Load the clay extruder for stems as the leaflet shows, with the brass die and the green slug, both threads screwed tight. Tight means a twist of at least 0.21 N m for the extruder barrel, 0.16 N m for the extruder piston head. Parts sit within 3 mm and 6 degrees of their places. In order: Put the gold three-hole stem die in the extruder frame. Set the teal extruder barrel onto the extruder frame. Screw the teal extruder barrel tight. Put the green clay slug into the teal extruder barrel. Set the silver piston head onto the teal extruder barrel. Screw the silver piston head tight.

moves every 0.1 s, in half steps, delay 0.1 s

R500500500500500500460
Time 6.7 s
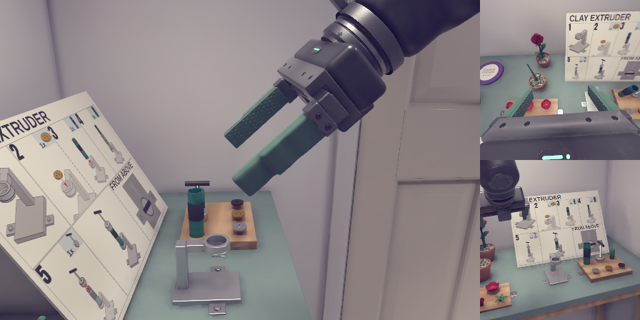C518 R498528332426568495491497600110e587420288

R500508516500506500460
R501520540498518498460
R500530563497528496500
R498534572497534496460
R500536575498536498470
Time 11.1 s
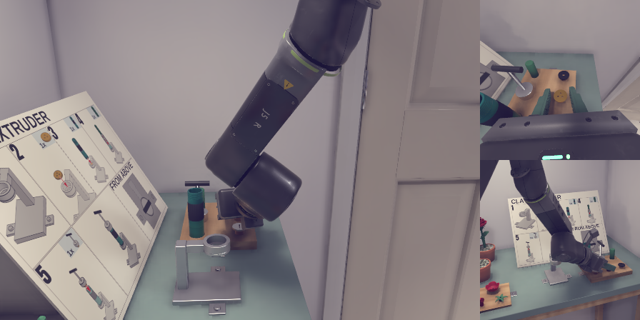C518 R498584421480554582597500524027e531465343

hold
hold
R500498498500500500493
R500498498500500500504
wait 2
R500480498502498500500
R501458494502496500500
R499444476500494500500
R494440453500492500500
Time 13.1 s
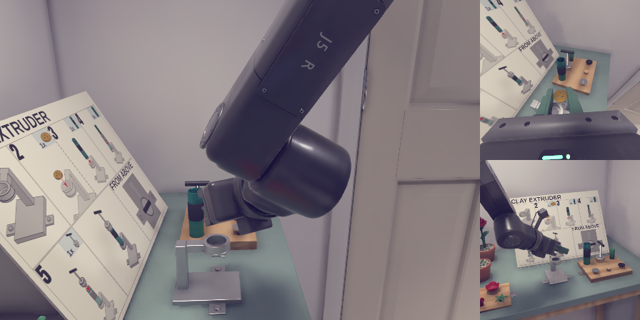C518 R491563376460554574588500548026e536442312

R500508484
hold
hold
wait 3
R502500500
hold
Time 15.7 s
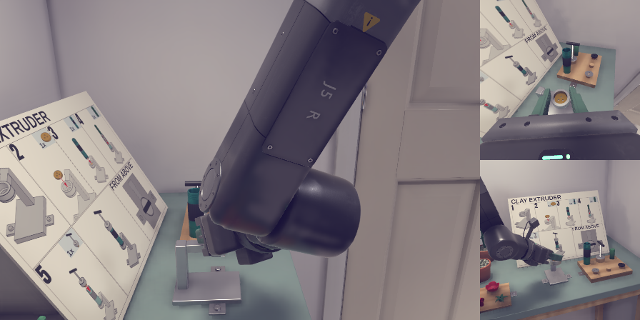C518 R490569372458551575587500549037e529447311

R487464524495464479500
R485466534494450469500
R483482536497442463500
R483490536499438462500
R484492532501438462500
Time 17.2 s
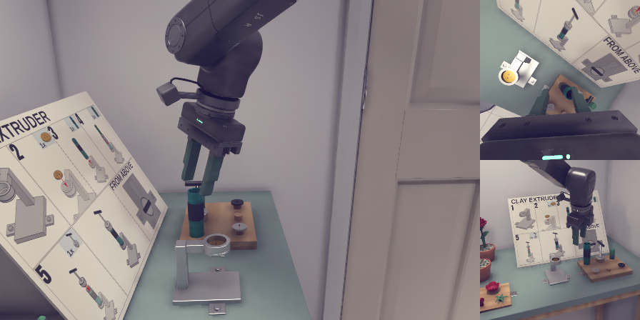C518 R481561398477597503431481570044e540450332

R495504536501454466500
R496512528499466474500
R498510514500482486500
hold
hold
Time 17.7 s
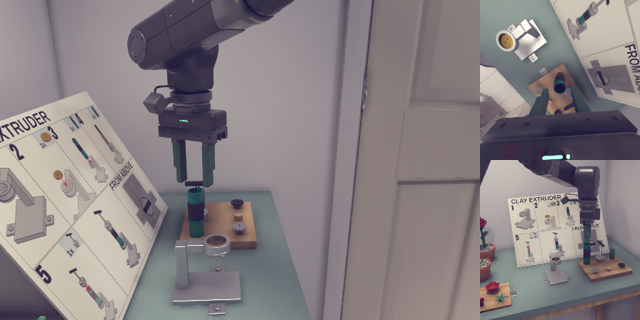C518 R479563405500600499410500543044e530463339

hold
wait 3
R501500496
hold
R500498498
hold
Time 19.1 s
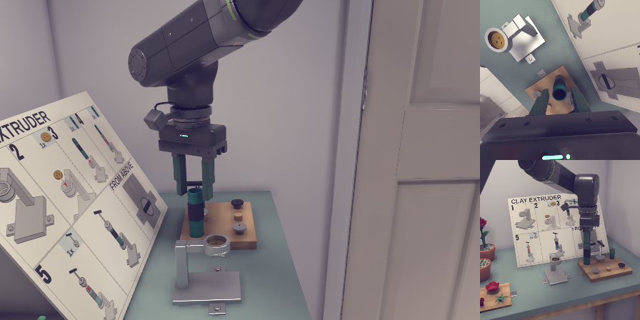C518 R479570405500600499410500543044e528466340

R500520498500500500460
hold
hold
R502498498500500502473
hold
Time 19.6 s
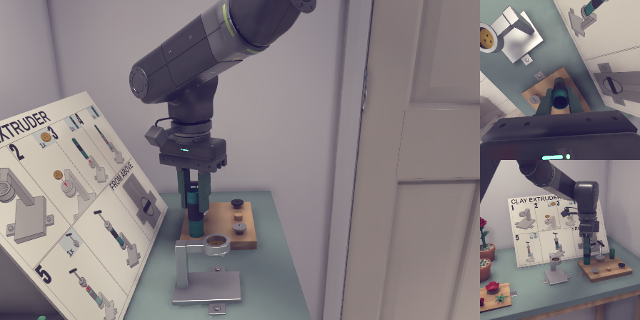C518 R479575405500600500410500543027e527469341

hold
hold
R500476498500496500500
R503454492500492500500
R509440475502482500500
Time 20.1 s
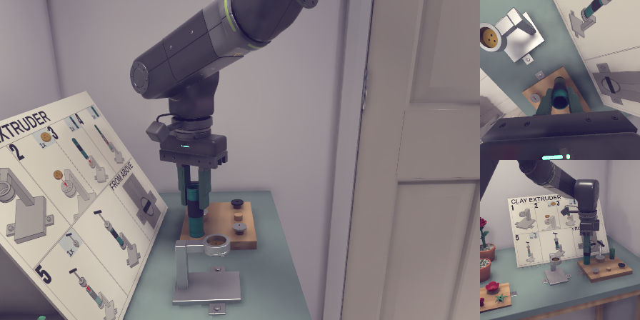C518 R479572405500600499409500541027e527468341

R516442458500470500500
R517450448500464500500
R519462446500462498500
R519468446500462498500
R519472446500464500500
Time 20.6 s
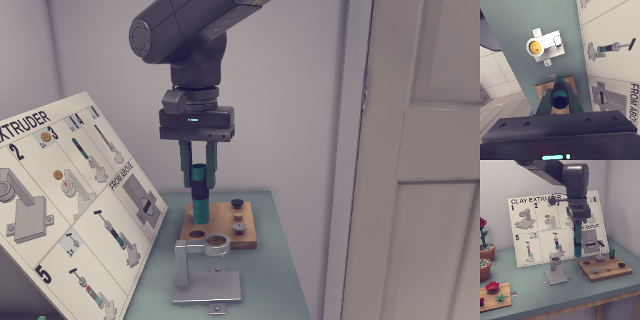C518 R483559393500600500401500512027e533454332

R522474444500464500500
R522474442498464500500
R523476436498464500500
R523480436500466500500
R519492448500474500500
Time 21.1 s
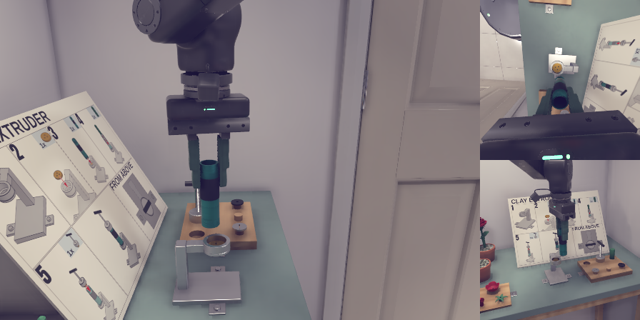C518 R489553377500600500403500477027e540443321

R513506465500484500500
R506508483
hold
hold
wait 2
R502506500
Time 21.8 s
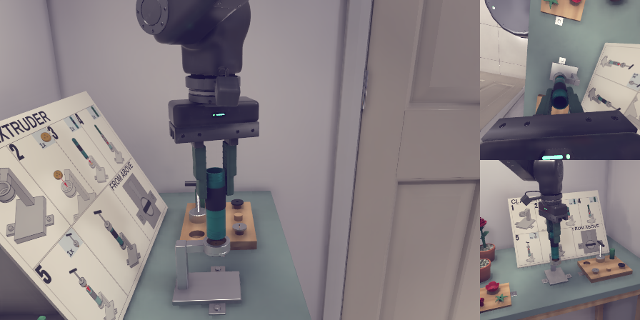C518 R491554370500600500406500467027e543440316

R502512500498500500500
R502514500
R500508500
R502502498
hold
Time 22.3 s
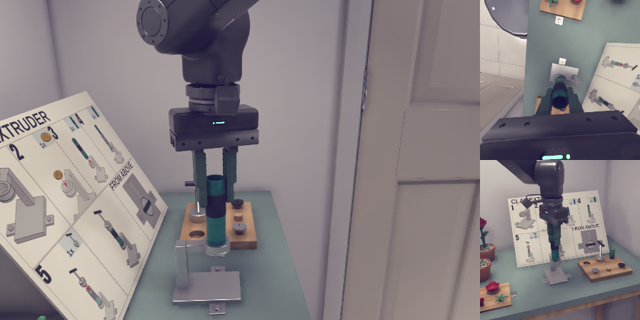C518 R491556370500600499406499467027e541441317

hold
R502500500502542498500
R502500500502584498500
R502500498502596500500
R502500498500598500500
R502500500500598498500
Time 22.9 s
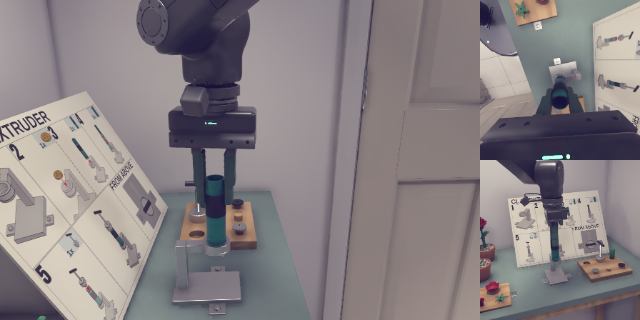C518 R491556370500600500401500517027e541441317

R502500498500598498500
R502500498500598498500
R502500498500598498500
R502500498500600498500
R502500498500600498500
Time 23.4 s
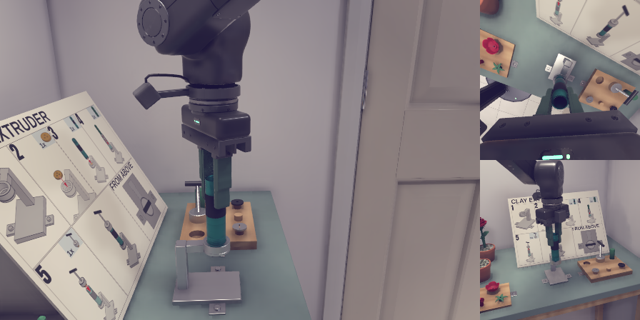C518 R491556370500600500456500590027e541441317

R502500498500598498500
R502500498500592498510
R502500498500556500500
R502500498500518500500
hold
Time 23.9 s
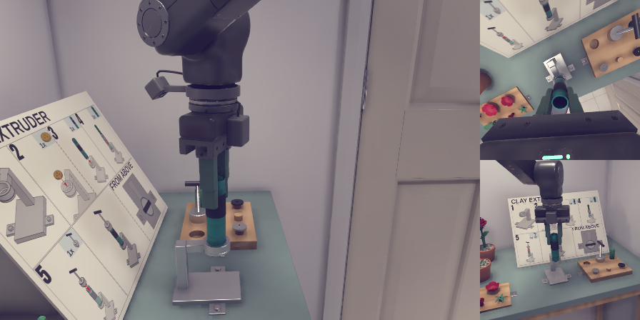C518 R491557370500600500535500594031e541441317

R500498500500492500514
R500498500500454500500
R502498498500416500500
R502498498500398500500
R502498498500394500500
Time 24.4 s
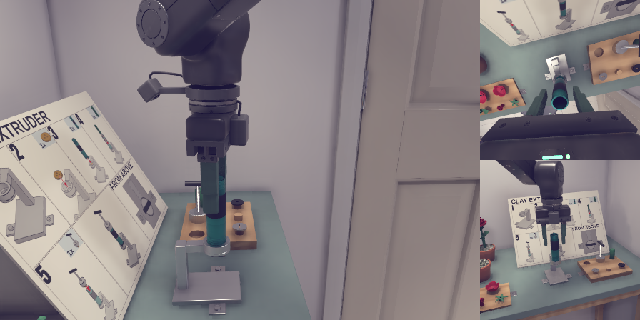C518 R491557370500600500503500600051e541441317

R502498500500394500500
R502498500500394500500
R500498498500394500500
R500498498500394500500
R502498498500396500500
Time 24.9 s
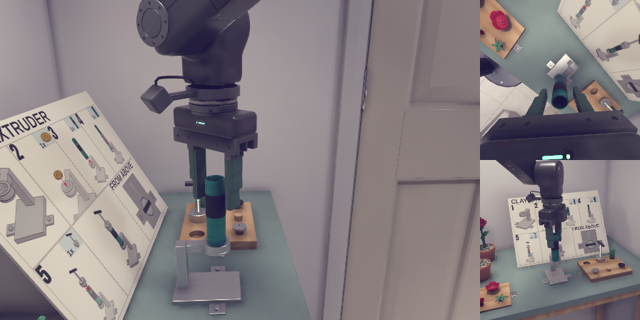C518 R491556370500600500416500555051e541441317

R502500500500396500500
R502500500500394500500
R502498498500394500500
R502498498500394500500
R500498498500394500500
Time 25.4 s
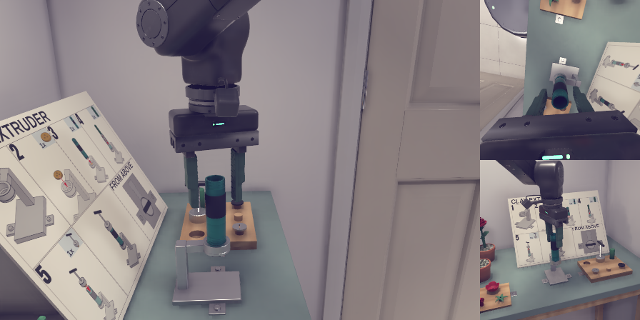C518 R491557370500600500409500458051e541441317

R500498498500394500500
R502498498500394500500
R502500498500396500500
R502500500500396500500
R502498500500394500500
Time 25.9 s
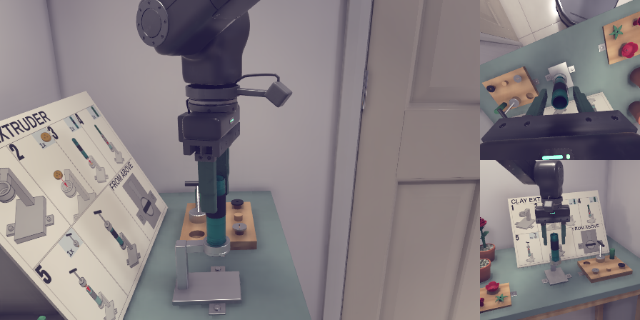C518 R491557370500600500488500401051e541441317

R502498498500394500500
R500498498500394500500
R500498498500394500500
R502498498500394500500
R502498500500394500500
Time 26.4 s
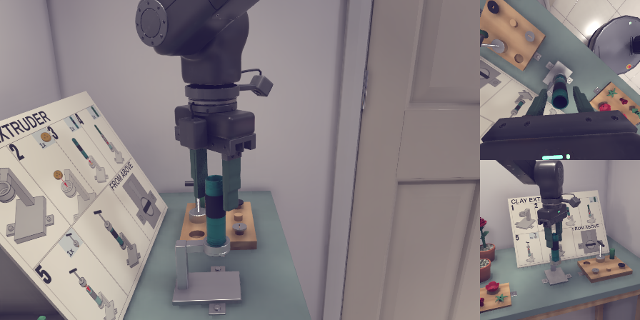C518 R491556370500600500578500438051e541441317

R500500500500396502500
R500500498500396502500
R502498498500394500500
R502498498500398500460
R502498500500424500460
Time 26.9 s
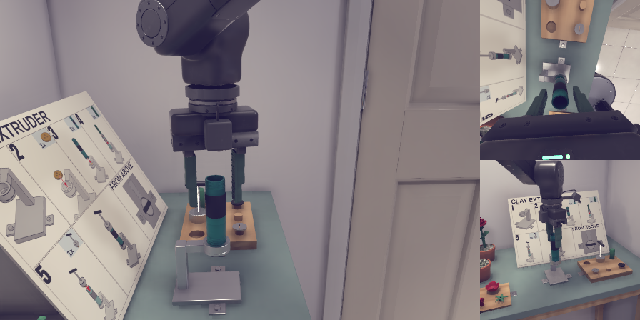C518 R491556370500600500594500533051e541441317

R502498500500454500460
R502498498500478500500
hold
R500500498500500502466
hold
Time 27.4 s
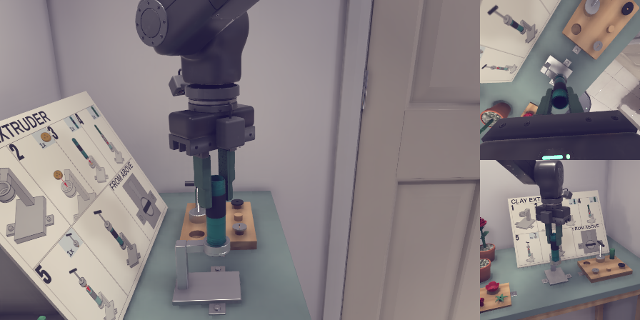C518 R491556370501600500573500568027e541441317

R500500500500500500500
hold
hold
R500500498500546500500
R502500498500592500500
R502500500500608500500
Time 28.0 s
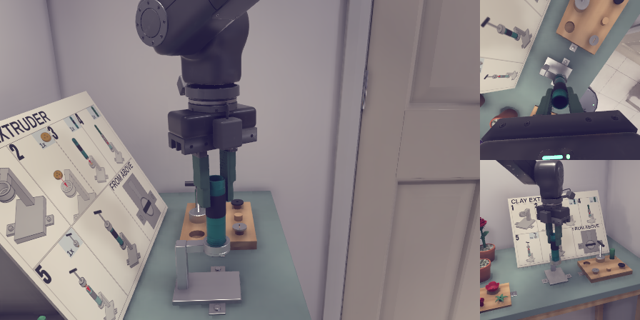C518 R491556370500600500587500549027e541441317

R502500500500608500500
R502500500502608500500
R502500500500608500500
R502500500500608500500
R502500498500608498500
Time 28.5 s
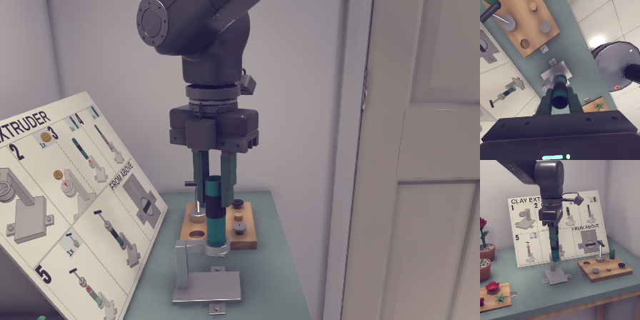C518 R491557370500600499586500450027e541441317

R502500498500610498500
R502500498500610498500
R502500498500608498500
R502500498500608498500
R502500498500608498500
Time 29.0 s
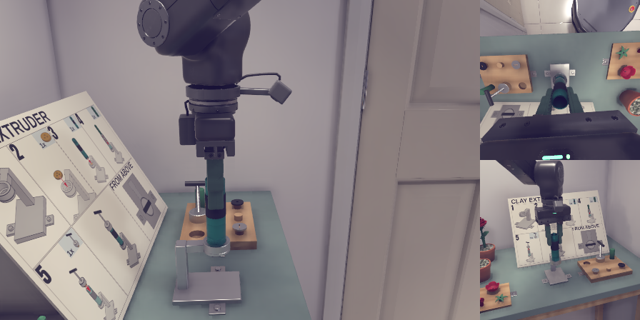C518 R491557370499600500500500400027e541441317

R502500498500608498500
R502500498500608498500
R502500498498608498500
R502500498498608500500
R502500498498608500500
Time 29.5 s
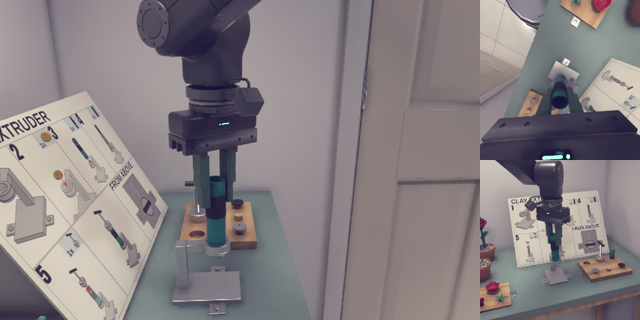C518 R491557370500600500414500450027e541441317

R502500498498608500500
R502500498498610500500
R502500498498610500500
R502500498498608500500
R500500498498608500500
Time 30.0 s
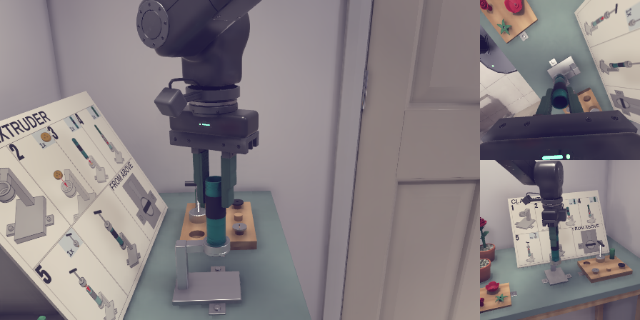C518 R491557370500600500413500549027e541441317

R500500498498608500500
R500500498500608500500
R500500498500608500500
R502500498500608500500
R502500498500602500510
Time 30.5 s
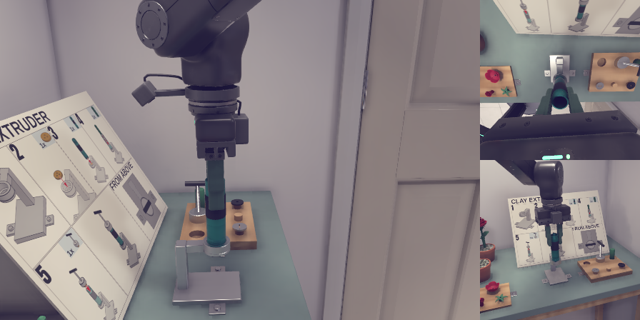C518 R491557370500600500498500600027e541441317

R500500498500562500500
R500500498500520500500
hold
hold
hold
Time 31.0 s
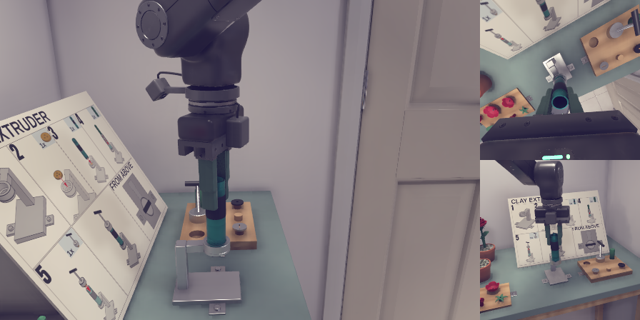C518 R491557370500600500536500593027e541441317

hold
R502498500
R502498500500494500514
R502498498500456502500
R502498498500414502500
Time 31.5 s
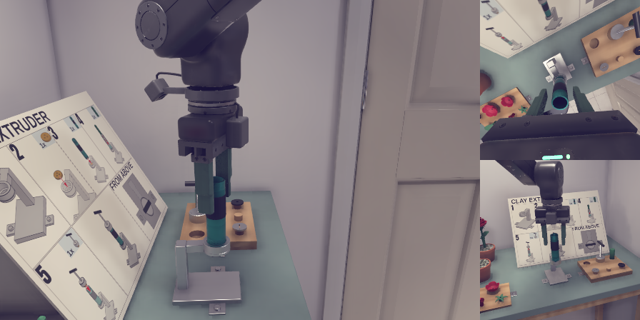C518 R491557370500600500529500596051e541441317

R502498498500398500500
R502498500500396500500
R500498500500394500500
R502498498500394500500
R502500498500394500500
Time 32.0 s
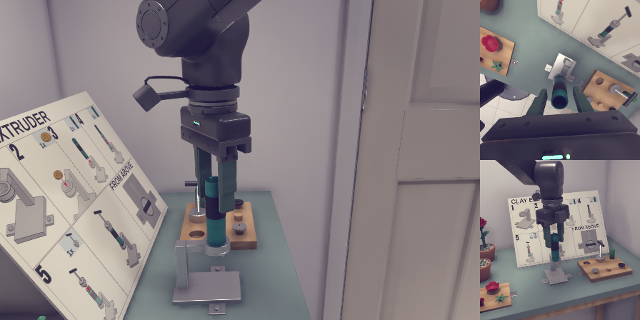C518 R491557370500600500437500578051e541441317

R502500498500394500500
R500498498500394500500
R500498498500394500500
R502498500500394500500
R502500500500396500500
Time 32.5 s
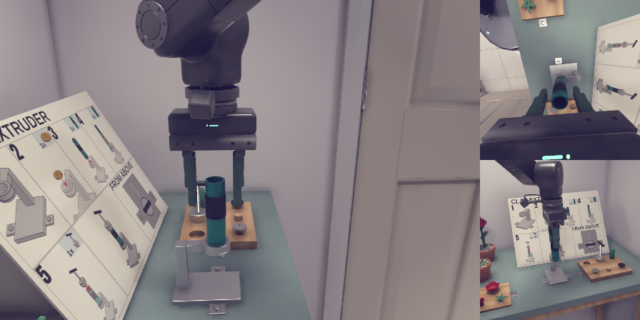C518 R491557370500600500401500487051e541441317

R502498498500396500500
R502498498500394500500
R502498498500394500500
R500500500500394500500
R500500498500394500500
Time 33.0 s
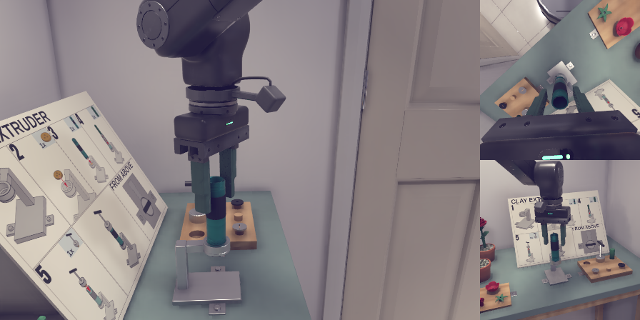C518 R491557370500600500459500409051e541441317

R502498498500394500500
R502498498500394500500
R502498500500396500500
R502498500500396500500
R502498498500394500500
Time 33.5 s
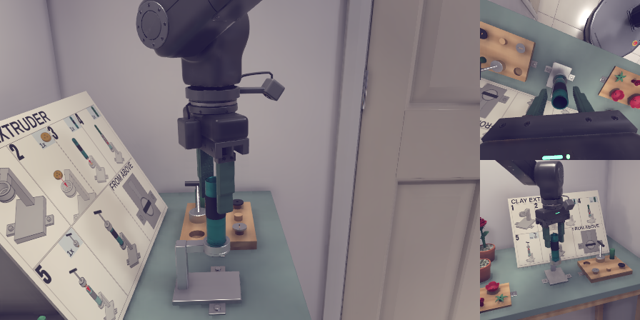C518 R491557370500600500555500417051e541441317

R500498498500394500500
R500500498500394500500
R502500498500394500500
R502498498500394500500
R502498500500394502500
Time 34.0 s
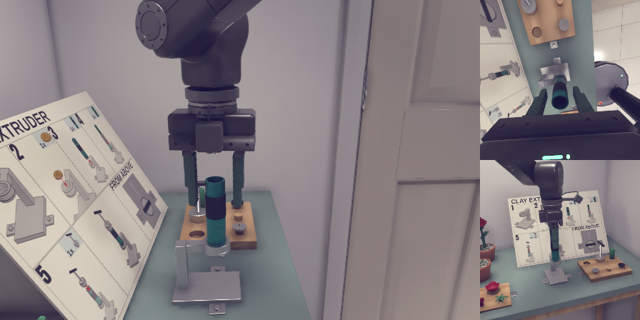C518 R491557370501600500600499504051e541441317

R502498500500400502460
R502498498500424500460
R500498498500452500460
R500500498500478500460
hold
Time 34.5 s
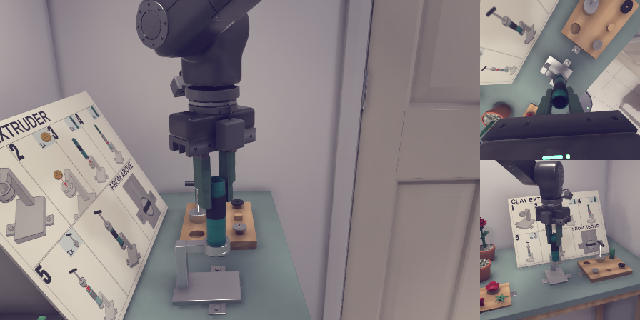C518 R491557370500600500574500568027e541441317

hold
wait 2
R502500500500546500500
R502500500500592500500
R502500500500608500500
R500500500500608500500
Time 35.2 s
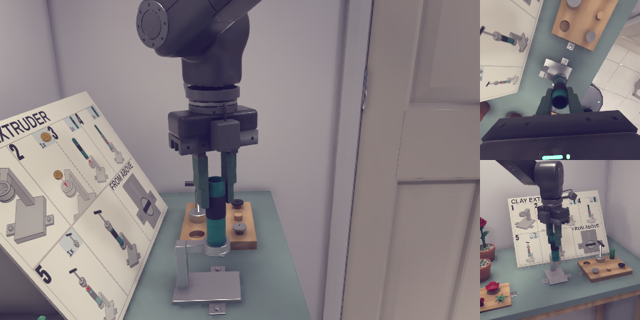C518 R491557370500600500592500539027e541441317

R500500498500608500500
R502500498500608500500
R502500500500608500500
R502500500500608500500
R502500498500608500500
